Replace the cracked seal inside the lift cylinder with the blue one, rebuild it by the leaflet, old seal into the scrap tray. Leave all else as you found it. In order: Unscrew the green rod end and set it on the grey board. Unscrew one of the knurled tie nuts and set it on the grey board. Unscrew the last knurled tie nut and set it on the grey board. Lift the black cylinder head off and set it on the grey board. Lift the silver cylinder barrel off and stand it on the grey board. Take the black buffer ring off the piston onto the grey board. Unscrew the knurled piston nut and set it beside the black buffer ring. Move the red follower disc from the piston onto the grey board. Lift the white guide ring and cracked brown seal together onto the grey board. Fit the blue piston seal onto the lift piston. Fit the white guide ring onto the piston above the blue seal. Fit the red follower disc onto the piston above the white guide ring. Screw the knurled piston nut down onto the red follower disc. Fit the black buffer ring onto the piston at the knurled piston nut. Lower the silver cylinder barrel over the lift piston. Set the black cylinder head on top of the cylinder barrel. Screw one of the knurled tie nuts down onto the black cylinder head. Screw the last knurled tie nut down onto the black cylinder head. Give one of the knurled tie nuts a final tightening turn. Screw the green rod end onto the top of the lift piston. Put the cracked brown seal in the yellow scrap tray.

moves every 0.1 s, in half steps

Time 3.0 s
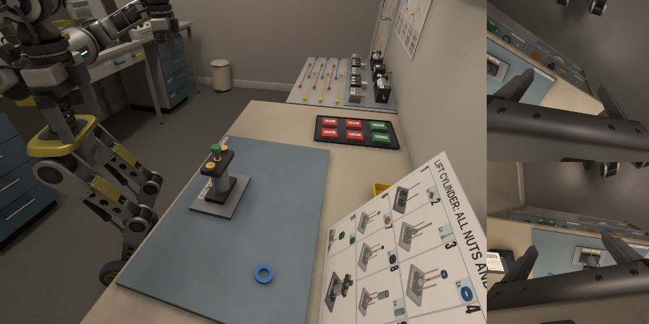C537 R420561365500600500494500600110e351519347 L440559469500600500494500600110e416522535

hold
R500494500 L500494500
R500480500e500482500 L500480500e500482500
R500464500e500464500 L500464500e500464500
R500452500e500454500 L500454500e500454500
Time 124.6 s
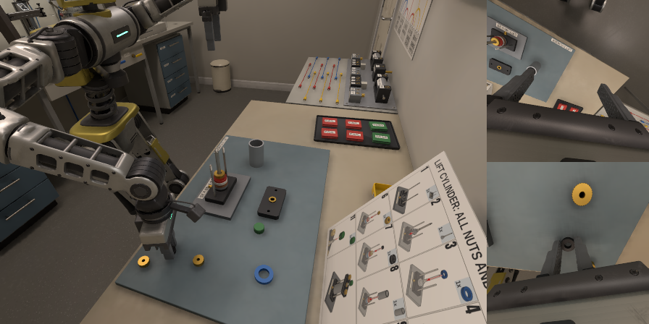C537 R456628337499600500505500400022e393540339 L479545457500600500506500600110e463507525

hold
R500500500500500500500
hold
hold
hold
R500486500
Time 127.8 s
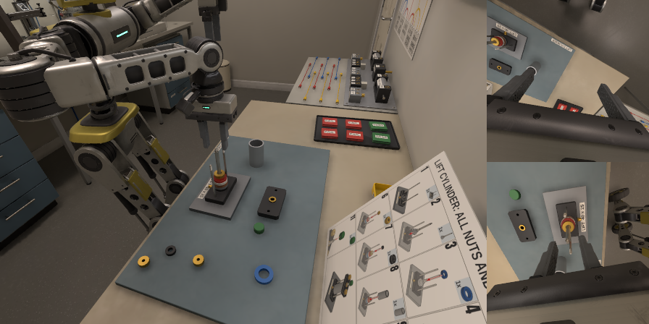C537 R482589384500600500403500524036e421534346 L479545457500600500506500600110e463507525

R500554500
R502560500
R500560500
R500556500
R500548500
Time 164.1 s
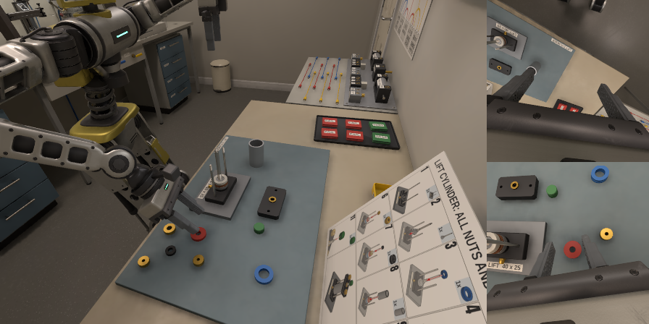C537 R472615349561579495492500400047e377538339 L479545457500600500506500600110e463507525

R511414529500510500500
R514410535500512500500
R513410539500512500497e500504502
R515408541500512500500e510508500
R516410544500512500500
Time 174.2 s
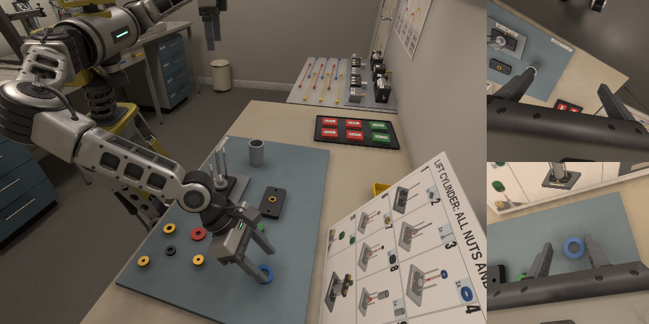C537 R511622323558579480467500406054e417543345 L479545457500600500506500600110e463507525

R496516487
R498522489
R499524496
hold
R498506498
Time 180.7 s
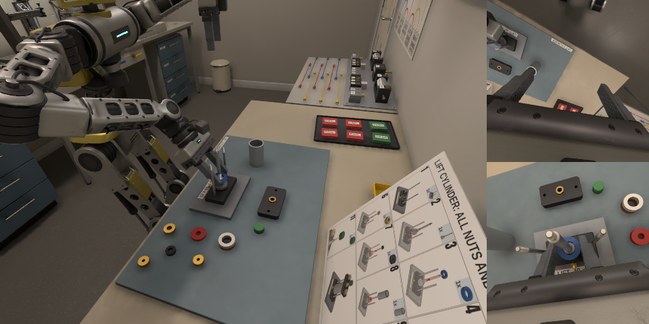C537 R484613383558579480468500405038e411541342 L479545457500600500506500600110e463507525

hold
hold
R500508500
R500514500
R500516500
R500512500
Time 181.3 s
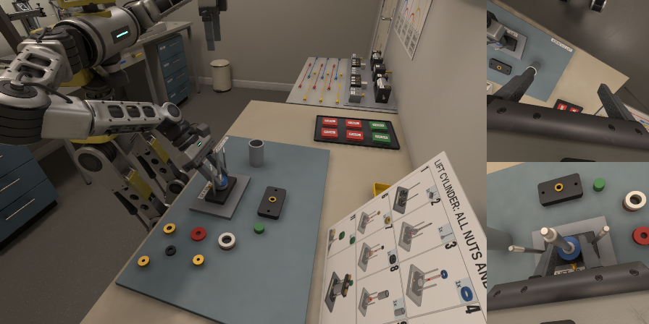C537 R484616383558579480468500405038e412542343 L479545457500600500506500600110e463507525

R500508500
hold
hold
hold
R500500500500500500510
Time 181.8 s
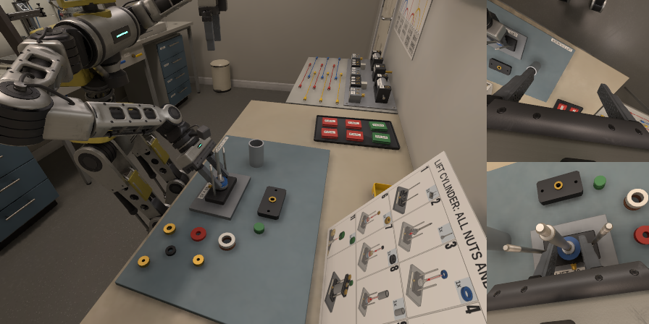C537 R484617383558579480468500405038e412542343 L479545457500600500506500600110e463507525

R500500500500500500505
hold
hold
hold
hold
R500484500
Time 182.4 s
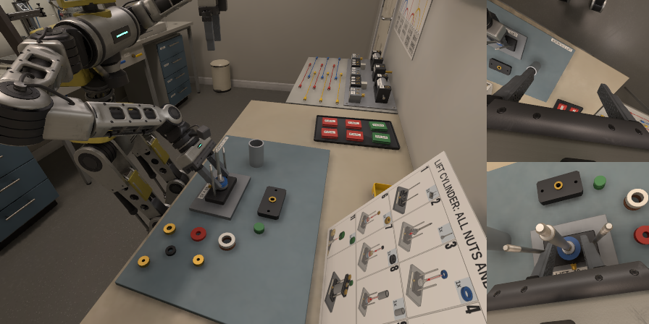C537 R484617383558579480468500405043e412542343 L479545457500600500506500600110e463507525

R500468500
R500450500
R500436500
R500430500
R500430500
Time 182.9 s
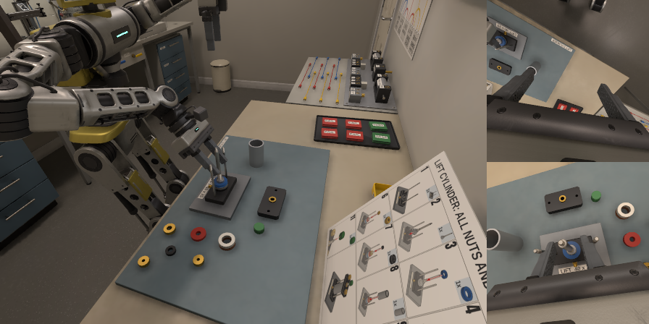C537 R484603383558579480468500405043e408539341 L479545457500600500506500600110e463507525

R500428500500502500500
R500428498
R501430496
R502434488e484482497
R507450463
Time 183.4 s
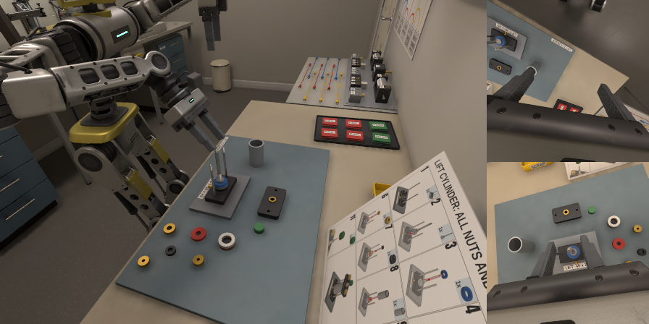C537 R484586383558579480467500406043e404535340 L479545457500600500506500600110e463507525

R511472433500500500504
R514500413
R515522407
R512544413
R510562423500500500504
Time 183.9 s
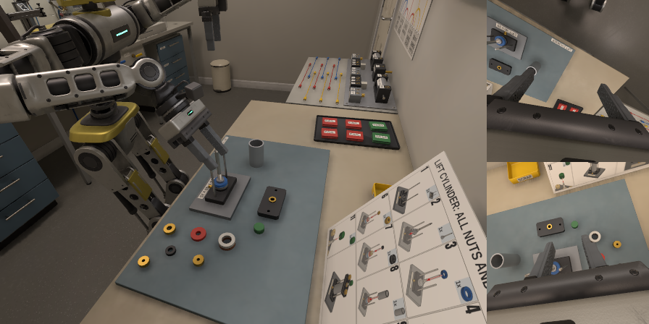C537 R487585361558579480467500406047e392536339 L479545457500600500506500600110e463507525

R511576431
R509582439
R506586444
R507586450
R505582464
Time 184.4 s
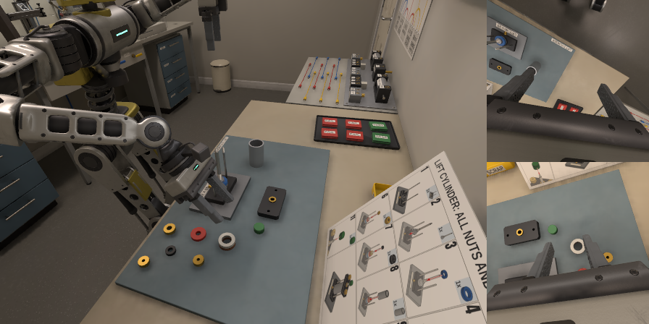C537 R489607344558579480467500405051e393538339 L479545457500600500506500600110e463507526

R502572478
R502554490
R500536498
R500518502
hold
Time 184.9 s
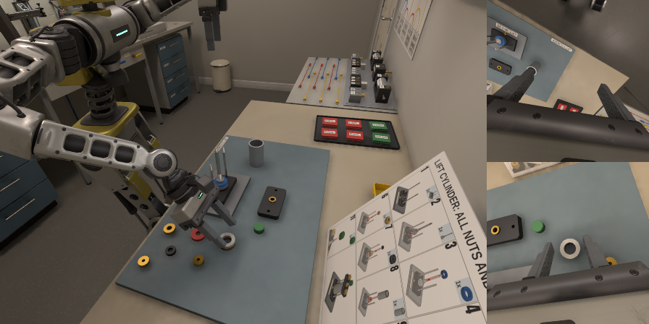C537 R490620341558579480467500406051e397540339 L479545457500600500506500600110e463507526

hold
hold
R502508498
R502520498
R500524498
R500520500
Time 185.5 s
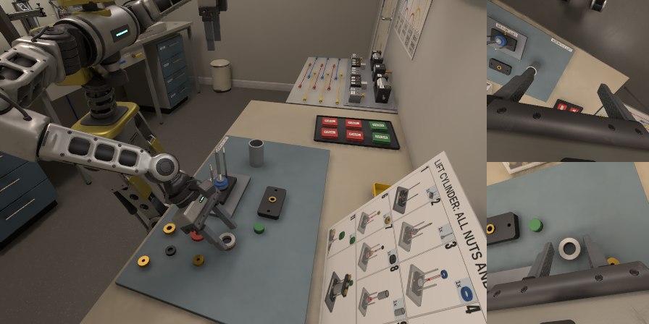C537 R490623341558579480467500406051e399541340 L479545457500600500506500600110e463507525

R500510500
hold
hold
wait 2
R500502500
R500502502500500500494
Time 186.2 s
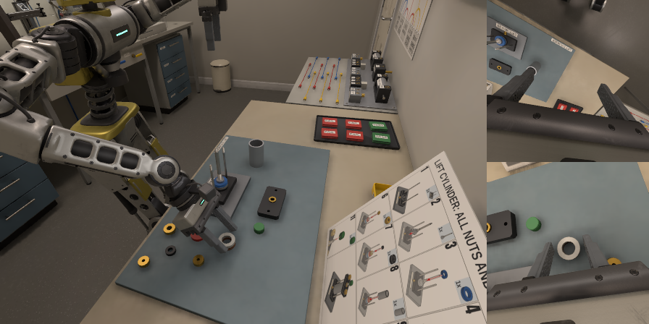C537 R490625341558579480467500406051e399541340 L479545457500600500506500600110e463507525

R500502502
hold
hold
R500500500500500500460
R500500500500500500460
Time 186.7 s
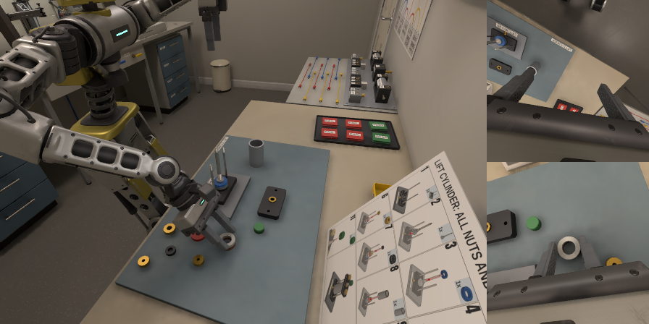C537 R490625341558579480467500406037e400541340 L479545457500600500506500600110e463507525

R500500500500500500490
R500500500500500500490
R500498500500500500490
R500488500
R500476500
R500466502
R499458504
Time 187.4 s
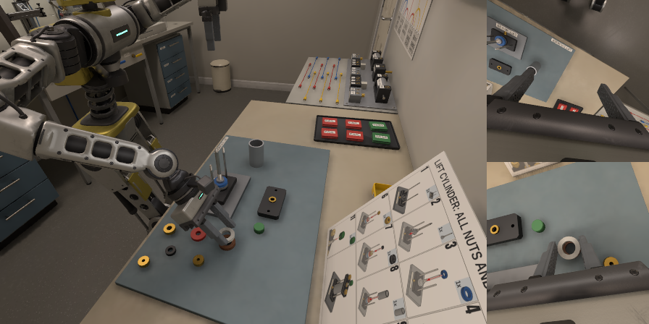C537 R490619342558579480467500406037e398540339 L479545457500600500506500600110e463507525

R498450510
R496442520
R496428532
R495418540
R493414546
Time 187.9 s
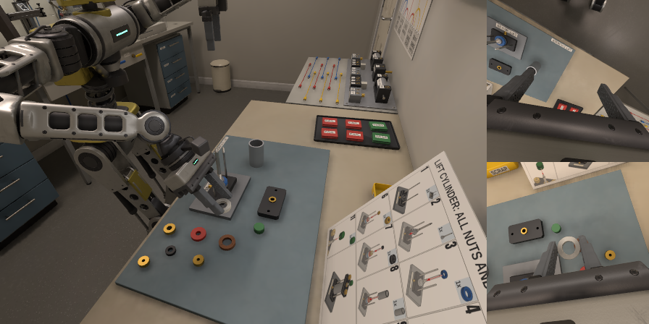C537 R489601349558579480467500406037e392538339 L479545457500600500506500600110e463507525

R493414546
R493416550
R492420553
R492432566
R490446577
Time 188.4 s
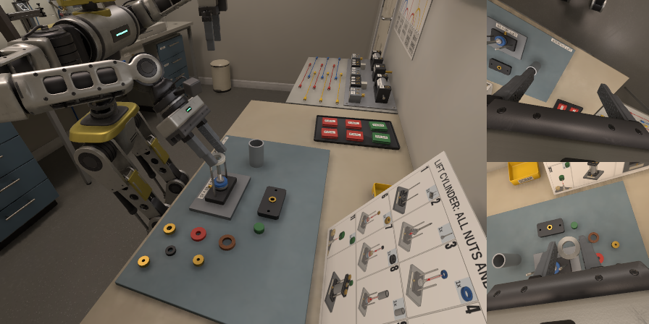C537 R487582363558579480467500406037e392536339 L479545457500600500506500600110e463507525

R488466587
R487486589e554490506 Le500500500
R491516572
R493538548
R495544526500500500500
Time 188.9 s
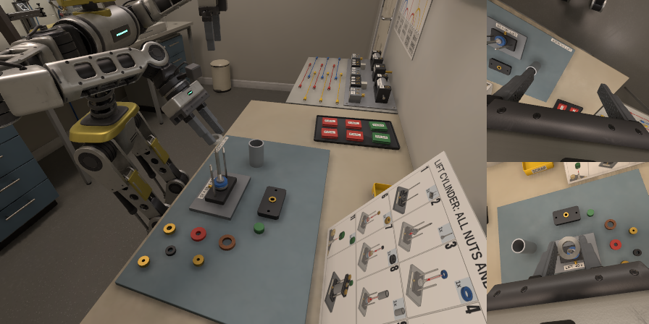C537 R484582383558579480467500406037e403535340 L479545457500600500506500600110e463507525

R498532510
R500516500
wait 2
R500500500
hold
R500508502
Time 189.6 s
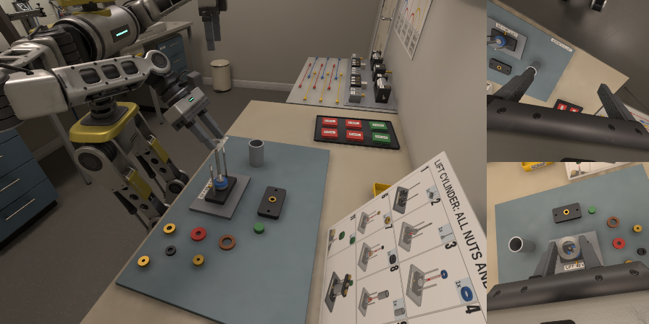C537 R484585383558579480467500406037e404536340 L479545457500600500506500600110e463507525

R500522502
R500540500
R500554500
R500560500
R500560500
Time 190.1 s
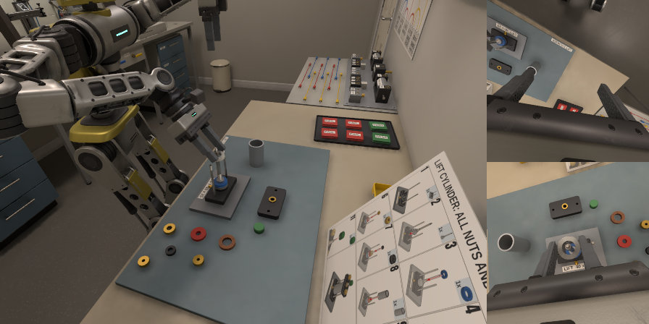C537 R484595383558579480467500406037e406539341 L479545457500600500506500600110e463507525

R500558500
R500554502
R500540502
R500524500
R500516500e504496499
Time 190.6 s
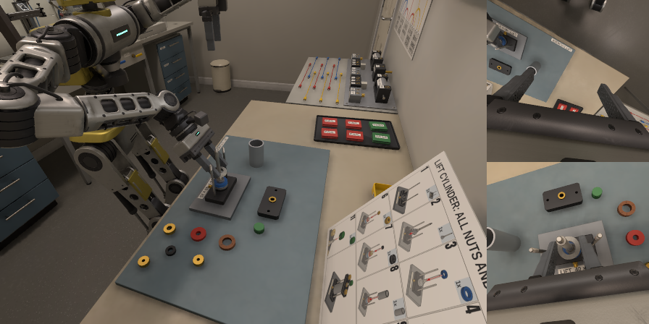C537 R484608383558579480467500406037e409542342 L479545457500600500506500600110e463507525

R498514500
R500506500
hold
hold
R500506500
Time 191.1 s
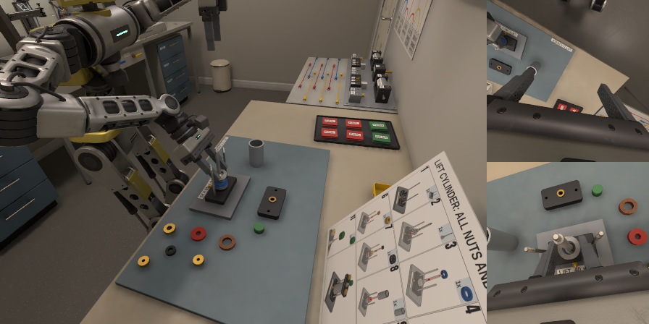C537 R484610383558579480467500406037e409542342 L479545457500600500506500600110e463507525

R500514498
R500516498
R500514500
hold
hold
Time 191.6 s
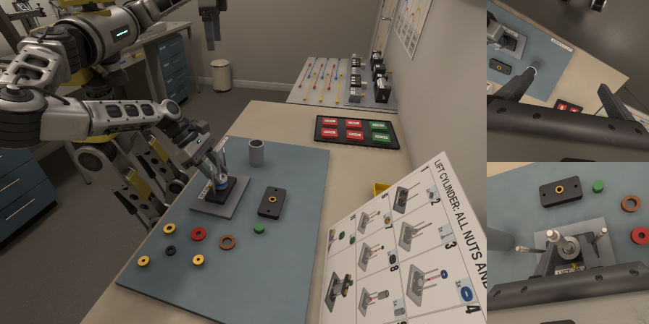C537 R484613383558579480467500406037e410543342 L479545457500600500506500600110e463507525

hold
R500504500
R500508500
R500508500
hold
R500500500
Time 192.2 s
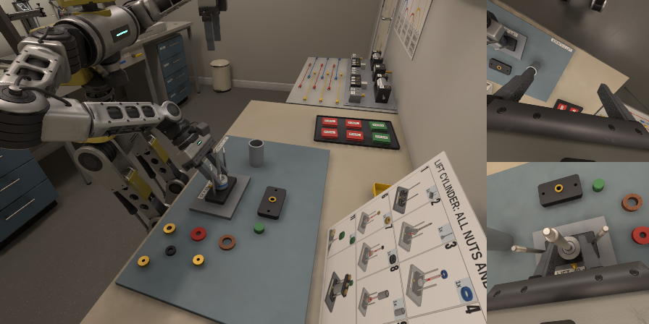C537 R484615383558579480467500406037e411543342 L479545457500600500506500600110e463507525

hold
R500500500500500500510
R500500500500500500505
hold
hold
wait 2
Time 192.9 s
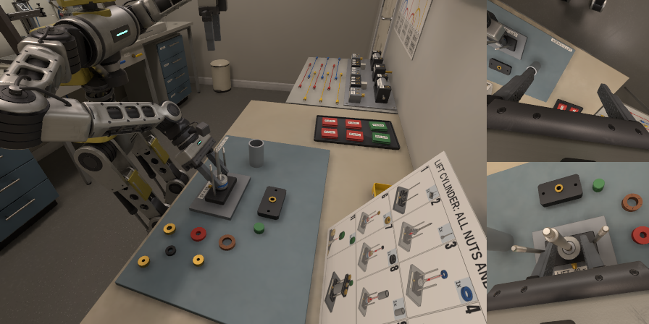C537 R484615383558579480467500406042e411543342 L479545457500600500506500600110e463507525

R500486500
R500470500
R500452500
R500440498
R500432500
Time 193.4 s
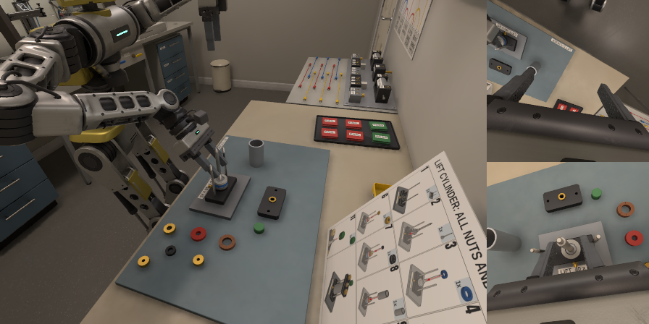C537 R484605383558579480467500406042e408541341 L479545457500600500506500600110e463507525

R500432500
R500432500
R500432498
R499432494
R496436487500498500503
